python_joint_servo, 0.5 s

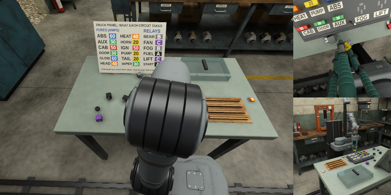R joints -85 97 -1 132 -15 57 -55, 295 114 63, 0 0 -100, 48 -88 0, 35. Torso joints 621. Base. Head 2 54. Camera 13 173 646, 59 2 -81, 3 -100 0
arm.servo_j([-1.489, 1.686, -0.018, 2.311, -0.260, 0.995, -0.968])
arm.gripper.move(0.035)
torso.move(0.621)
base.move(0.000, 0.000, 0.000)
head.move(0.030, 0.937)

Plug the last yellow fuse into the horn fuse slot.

arm.servo_j([-1.490, 1.684, -0.017, 2.312, -0.260, 0.994, -0.963])
arm.gripper.move(0.032)
base.move(0.000, 0.024, 0.002)
head.move(0.028, 0.936)
